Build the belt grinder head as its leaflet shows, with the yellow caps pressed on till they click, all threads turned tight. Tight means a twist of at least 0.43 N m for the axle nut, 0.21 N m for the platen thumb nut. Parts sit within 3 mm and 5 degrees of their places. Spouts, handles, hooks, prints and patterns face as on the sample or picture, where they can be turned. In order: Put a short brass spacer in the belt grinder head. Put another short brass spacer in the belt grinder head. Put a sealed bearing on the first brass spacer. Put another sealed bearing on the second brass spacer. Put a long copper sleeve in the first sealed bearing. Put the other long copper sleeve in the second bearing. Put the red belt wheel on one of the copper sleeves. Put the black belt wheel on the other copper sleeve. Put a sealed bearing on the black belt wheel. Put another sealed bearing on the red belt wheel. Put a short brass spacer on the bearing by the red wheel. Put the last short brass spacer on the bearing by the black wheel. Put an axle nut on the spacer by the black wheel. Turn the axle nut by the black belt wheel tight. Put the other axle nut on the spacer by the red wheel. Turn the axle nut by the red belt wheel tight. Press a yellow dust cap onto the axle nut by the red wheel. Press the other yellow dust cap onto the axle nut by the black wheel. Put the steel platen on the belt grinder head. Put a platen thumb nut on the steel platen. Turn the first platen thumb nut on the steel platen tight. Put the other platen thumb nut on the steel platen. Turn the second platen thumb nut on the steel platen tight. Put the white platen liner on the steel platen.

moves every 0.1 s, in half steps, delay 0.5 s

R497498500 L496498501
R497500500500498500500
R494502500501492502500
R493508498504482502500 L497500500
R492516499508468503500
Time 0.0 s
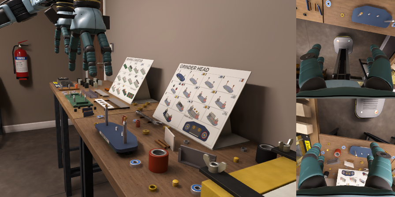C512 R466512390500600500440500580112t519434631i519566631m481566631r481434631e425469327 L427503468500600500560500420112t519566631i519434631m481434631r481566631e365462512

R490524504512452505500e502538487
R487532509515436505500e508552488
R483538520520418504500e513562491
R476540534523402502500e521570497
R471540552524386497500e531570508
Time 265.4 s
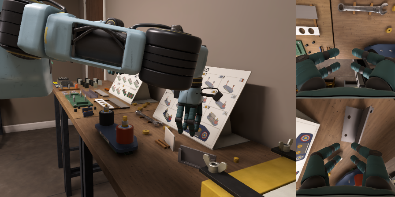C512 R539562420499600500455500411025t518480631i519520631m481520631r481479631e509504349 L464532516501600499548499412024t519520609i519480609m481481609r481520609e391484538

R547514491
hold
hold
R500500500
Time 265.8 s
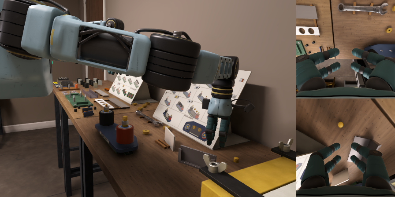C512 R560568417499600500457499410025t518480631i519520631m481520631r481479631e510506359 L464532516500600499548499412024t519520609i519480609m481481609r481520609e390484538

R499500498499500498500
hold
R499508498
R498524501
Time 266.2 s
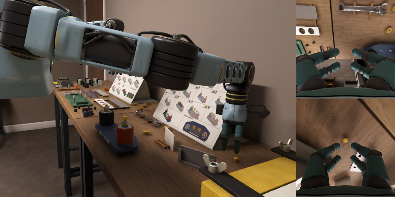C512 R566570416500600501458501409025t518480631i519520631m481520631r481479631e510506362 L464532516500600499548499412024t519520609i519480609m481481609r481520609e390484538

R499538498
R500544500
R499540498
R497534500
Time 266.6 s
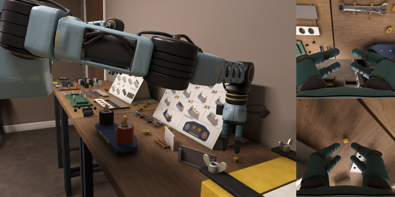C512 R566571416501600500458500409025t518480631i519520631m481520631r481479631e511506363 L464532516500600499548499412024t519520609i519480609m481481609r481520609e390484538

R496522498
R497512500
hold
hold
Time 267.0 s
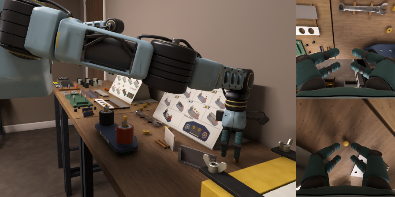C512 R566577416500600500458500409025t518480631i519520631m481520631r481479631e510509365 L464532516500600499548499412024t519520609i519480609m481481609r481520609e390484538

hold
Rt500504500i500495500m500496500r500505500
hold
Rt500504500
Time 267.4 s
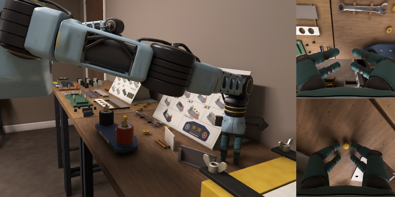C512 R566580416501600500458500409025t518480631i519520631m481520631r481480631e510510365 L464532516501600499548499412024t519520609i519480609m481481609r481520609e390484538

R497504497t500504500i500495500m500496500r500505500
Rt500504500i500495500m500496500r500505500
Rt500504500i500495500m500496500r500505500
Rt500502500i500498500m500496500r500505500
Rt500501500m500498500r500503500
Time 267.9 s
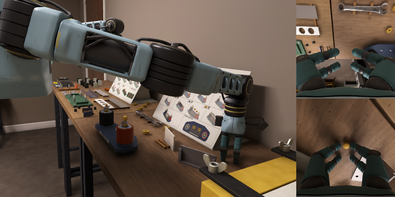C512 R566580416501600500458501409018t518483631i519517631m481517631r481482631e510510366 L464532516500600499548499412024t519520609i519480609m481481609r481520609e391484538

Rt500504498i500494498m500496498r500504498
Rt500507497i500489495m500492496r500508496
Rt500509496i500486494m500489495r500511495
R499498498r500510496
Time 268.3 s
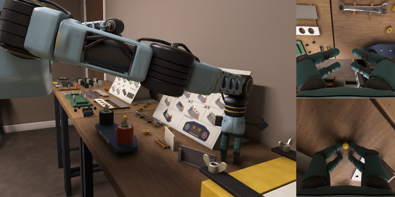C512 R566579416501600500458501409012t518486631i519514631m481513631r481486631e510510365 L464532516501600499548499412024t519520609i519480609m481481609r481520609e391484538

R499492498m500495498r500506498
R499484498
R497472500500500500500
R491450502
R480430507500498500500
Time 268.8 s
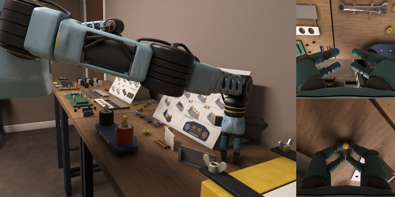C512 R566580416501600500458500409010t518487630i519513630m481506628r481493628e510510365 L464532516500600499548499412024t519520609i519480609m481481609r481520609e391484538

R449426523500496500500
R417434538500492500500
R390450550498488501500e500482473
R375460558500488503500e501488486
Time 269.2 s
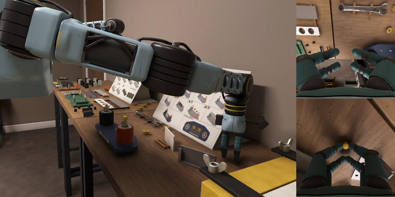C512 R566577416501600500458500409010t518487630i519513630m481506628r481493628e510508364 L464532516500600499548499412024t519520609i519480609m481481609r481520609e390484538

R370468560500486503500e500490494
R368470562500488503500
R368472562500486503500
R369472563500486503500
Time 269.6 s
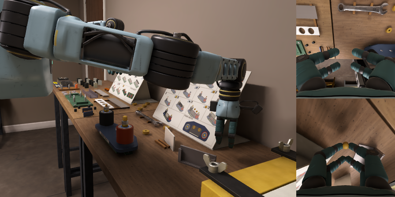C512 R558566420501600500461501408010t518487630i519513630m481506628r481493628e511505359 L464532516500600499548499412024t519520609i519480609m481481609r481520609e390484538

R369470563500486503500
R369470563501488502500
R371470562501488502500
R371470562501486502500
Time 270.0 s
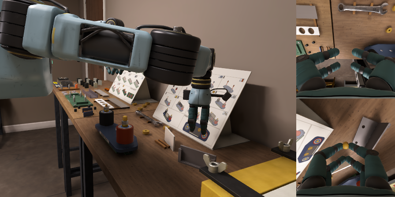C512 R538561430501600500468500405010t518487630i519513630m481506628r481493628e511503358 L464532516500600499548499412024t519520609i519480609m481481609r481520609e391484538

R371470562498486501500
R371472562498486501500
R370472560501486502500
R372470561501486502500
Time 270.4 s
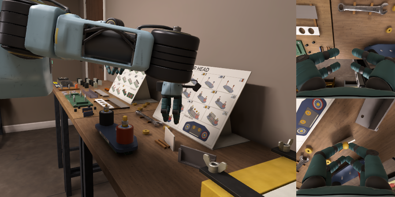C512 R517556440501600500475500403010t518487630i519513630m481506628r481493628e511503365 L464532516500600499548499412024t519520609i519480609m481481609r481520609e391484538

R371470559501488502500
R372470561501488502500
R374472559501488502500
R378472558501488502500
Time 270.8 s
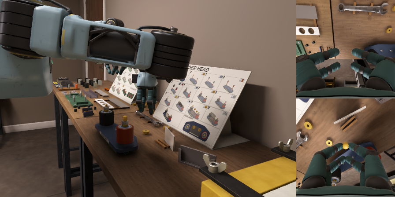C512 R496551451501600499482499402010t518487630i519513630m481506628r481493628e510502378 L464532516500600499548499412024t519520609i519480609m481481609r481520609e391484538

R397476547500490500500
R420480535501492502500
R450488519501494502500
hold
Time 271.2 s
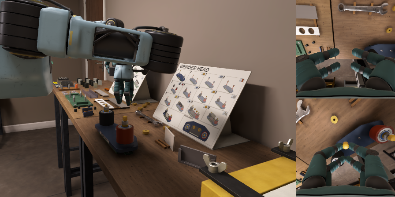C512 R475547461501600499489500401010t518487630i519513630m481506628r481493628e505501394 L464532516500600499548499412024t519520609i519480609m481481609r481520609e391484538

hold
hold
hold
hold
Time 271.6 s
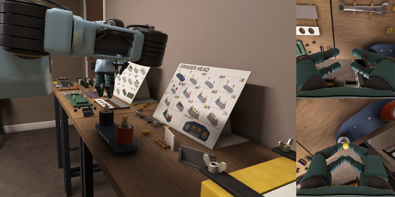C512 R459543469501600499495499400010t518487630i519513630m481506628r481493628e498499406 L464532517500600499548499412024t519520609i519480609m481481609r481520609e391484538

R497514497
R499530496
R499542496
R500546497
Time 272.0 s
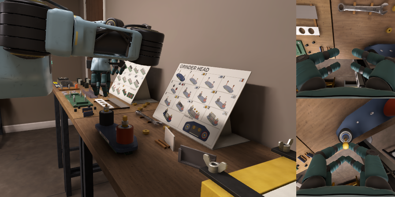C512 R457542470500600500496500400010t518487630i519513630m481506628r481493628e498499406 L464532516500600499548499412024t519520609i519480609m481481609r481520609e391484538

R500540497
R500532497
R499520496
hold
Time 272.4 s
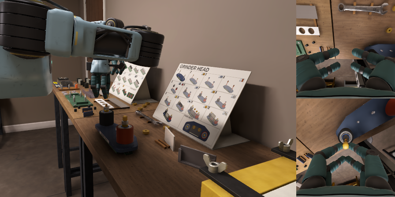C512 R457546470500600500496500400010t518487630i519513630m481506628r481493628e498500406 L464532516500600499548499412024t519520609i519480609m481481609r481520609e391484538

hold
hold
Rt500506498i500490496m500497498r500504498
Rt500502500i500497499m500499500r500501500
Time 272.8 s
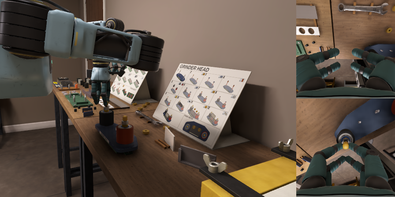C512 R457552470500600500496500400010t518487630i519513631m481506628r481493628e498503405 L464532516500600499548499412024t519520609i519480609m481481609r481520609e391484538

Rt500499500i500501500m500501500r500499500
R500498497t500497500i500503500m500503500r500497500
Rr500497500
hold
Rm500503501r500496501
Rt500499500m500505502r500495501
R499498498i500501500m500506502r500494501
R497492497t500499500m500506502r500495501
R497482497r500496502
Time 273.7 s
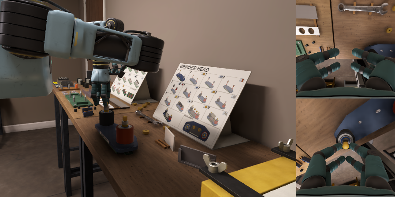C512 R457552470500600500496500400016t518484630i519516631m481509628r481490629e498503405 L464532517500600499548499412024t519520609i519480609m481481609r481520609e391484538

R497474497m500503501
R497472497t500499501
R497478497
hold
hold
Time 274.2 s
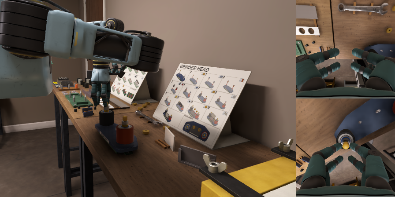C512 R457552470500600500496500400018t518483631i519517631m481515630r481485630e498503405 L464532516500600499548499412024t519520609i519480609m481481609r481520609e391484538

R500498497
hold
hold
R500500497t500506500i500496501m500496501r500506500
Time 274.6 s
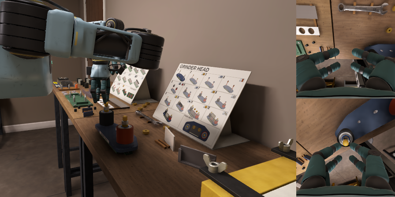C512 R457548470500600500496500400019t518482631i519517631m481517631r481483631e498501406 L464532516500600499548499412024t519520609i519480609m481481609r481520609e391484538

R500500497502500499500
R500502497t500506499i500496500m500496500
Rt500506500i500494500m500494500r500506500
R500502497t500506500i500494500m500494500r500506500
R500502497501500502500r500506500
R500504497t500505500i500494500m500494500r500505500
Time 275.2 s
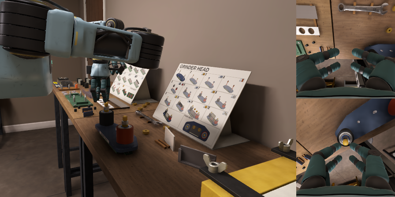C512 R457548470500600500496500400015t518485632i519516631m481516631r481485631e498501406 L464532516500600499548499412024t519520609i519480609m481481609r481520609e391484538

R499504496t500502499i500498499m500498499r500502499
R499508496t500511495i500485492m500484492r500515492
R499512496t500515492i500478488m500478488r500522488
R499516498t500508497i500488495m500488495r500512495
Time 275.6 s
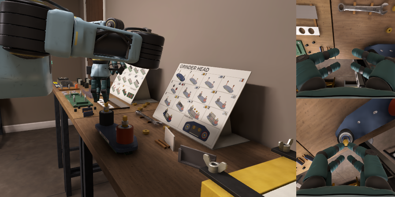C512 R457548470501600500496500400002t518492631i519510631m481510631r481491631e498501405 L464532516500600499548499412024t519520609i519480609m481481609r481520609e391484538

R500520497t500506498i500491497m500492497r500508497
R500526497
R500528497r500509496
R500530497
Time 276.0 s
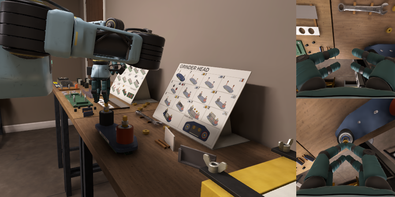C512 R457549470500600501496501400000t518495631i519507631m481506631r481495631e498502405 L464532516500600499548499412024t519520609i519480609m481481609r481520609e391484538

hold
hold
R500512497t500505498i500492497
R503494495t500501499i500496498m500496497r500503497
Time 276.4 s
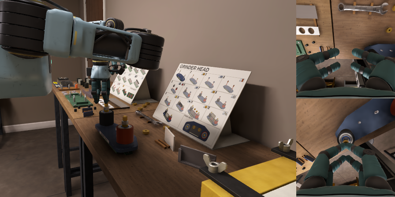C512 R457549470501600501496501400000t518495631i519507631m481506631r481495631e498501405 L464532516501600499548499412024t519520609i519480609m481481609r481520609e391484538

R518472481498504504500t500492500i500505500m500506499r500494499
R538456464500508503500t500486501i500511501m500512500r500487500
R564464442501516502500i500511501r500487501
R585488424501520502500i500509501m500509501
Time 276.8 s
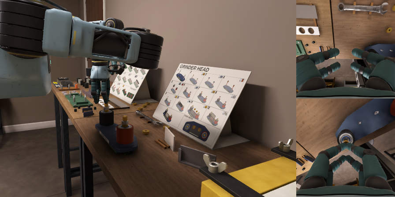C512 R457550470502600501496501400000t518495630i519507630m481507631r481495631e498501406 L464532516501600499548499412024t519520609i519480609m481481609r481520609e391484538

R601512415500522500500
R608522411498524501500m500502500
R610526410498524501500
R610526410498524501500
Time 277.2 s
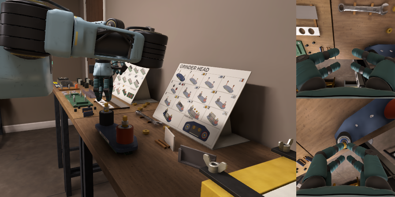C512 R462545466501600501492501400014t518484631i519515631m481515631r481485631e502500400 L464532517500600499548499412024t519520609i519480609m481481609r481520609e391484538

R609526408499524498500
R609526408499524498500
R610526410499526498500
R611526409499526498500
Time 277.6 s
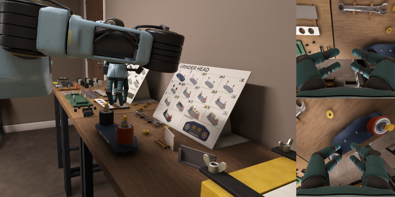C512 R480547452500600501479501402022t518481631i519519631m481519631r481481631e509501381 L464532516501600499548499412024t519520609i519480609m481481609r481520609e391484538

R610526410499524498500
R610526410499524498500
R610526410500524500500
R610526410500524500500
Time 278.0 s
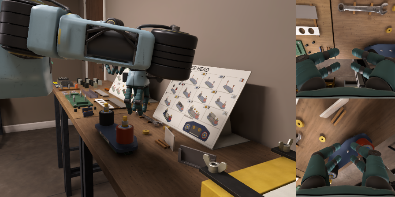C512 R498552438500600501466501406022t518481631i519519631m481519631r481481631e511503362 L464532516501600499548499412024t519520609i519480609m481481609r481520609e390484538

R610524410499524498500
R604524412499524498500
R587520427499520498500
R566514442499516498500
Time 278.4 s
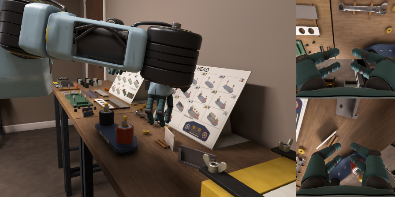C512 R516556423500600501453501412022t518481631i519519631m481519631r481481631e509503346 L464532516501600499548499412024t519520609i519480609m481481609r481520609e390484538

R539508466
hold
hold
hold
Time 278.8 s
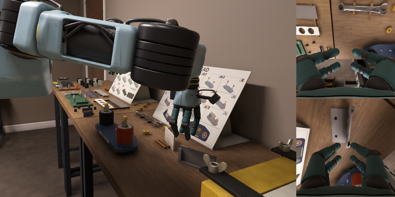C512 R533560410499600501442500419022t518481631i519519631m481519631r481481631e505503338 L464532516500600499548499412024t519520609i519480609m481481609r481520609e391484538

hold
hold
hold
R498498501
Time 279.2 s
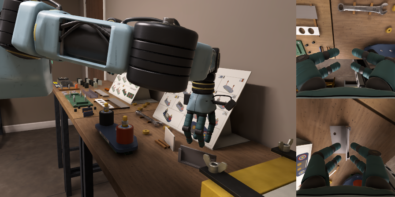C512 R539561405500600501439500421022t518481631i519519631m481519631r481481631e505503336 L464532516500600499548499412024t519520609i519480609m481481609r481520609e391484538

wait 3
R495518497
R493536495500502500500
R495550494
R496550495
R497544497
R496534498
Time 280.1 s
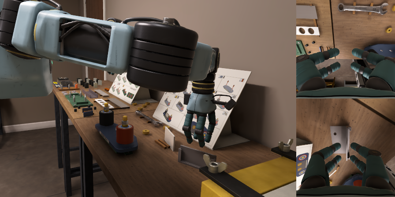C512 R539561406500600500439500421022t518481631i519519631m481519631r481481631e505503336 L464532516500600499548499412024t519520609i519480609m481481609r481520609e391484538

R497520500
hold
R499502498
hold
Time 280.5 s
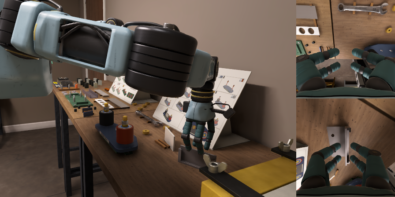C512 R538569405500600500438500422022t518481631i519519631m481519631r481481631e504505336 L464532516500600499548499412024t519520609i519480609m481481609r481520609e391484538

hold
hold
Rt500506500i500494500m500495500r500506500
hold
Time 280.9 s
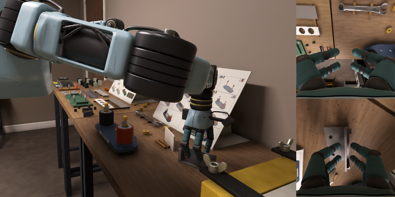C512 R538573405500600500438500421022t518481631i519519631m481519631r481481631e504506337 L464532516500600499548499412024t519520609i519480609m481481609r481520609e391484538

Rt500506500i500494500m500495500r500506500
Rt500506500i500494500m500495500r500506500
Rt500506500i500494500m500495500r500506500
Rt500506500i500494500m500495500r500506500
Rt500502500i500494500m500495500r500506500
Rt500500499i500499500m500495500r500503500
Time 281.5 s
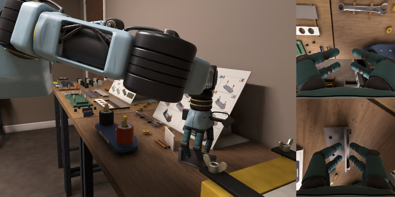C512 R538573405500600500438500421013t518486631i519515631m481516631r481485632e504506337 L464532516500600499548499412024t519520609i519480609m481481609r481520609e391484538

Rt500503498i500496498m500498499r500503498
Rt500517492i500477487m500480489r500522487
Rt500528483i500461471m500464473r500539471
Rt500535474i500454456m500456458r500546456
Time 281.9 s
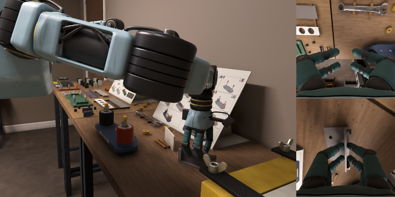C512 R538573405500600500438500421002t518491632i519510632m481510631r481491632e504506337 L464532516500600499548499412024t519520609i519480609m481481609r481520609e391484538

Rt500533475
Rr500544458
hold
R499490498
R499482498
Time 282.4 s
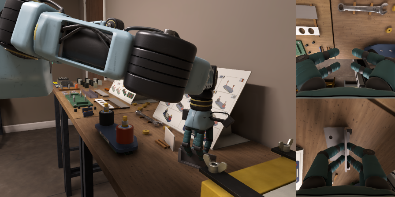C512 R538573405500600500438500421000t518494630i519508631m481508630r481494631e504506337 L464532516500600499548499412024t519520609i519480609m481481609r481520609e391484538

R497472500
R497458500
R493432501
R487404506502502499500
R460394521502506499500
R431400539500512500500
